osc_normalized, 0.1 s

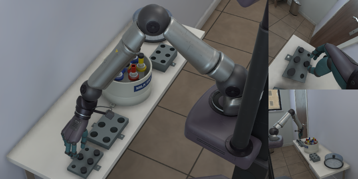R 441 391 64, 1 1 -100, -5 100 1, 29, tips 15 25 125, 23 69 126, 6 69 125, -10 40 66, -21 39 59. Base. Camera -320 1060 1365, 43 -56 -71, -80 -60 0

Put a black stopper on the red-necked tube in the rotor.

[0.000, 0.000, 0.000, 0.000, 0.000, 0.000, 0.40, 0.000, 0.000, 0.000, 0.000, 0.000, 0.000, 0.000, 0.000, 0.000, 0.000, 0.000, 0.000, 0.000, 0.000, 0.000, 0.000, 0.000, 0.000]
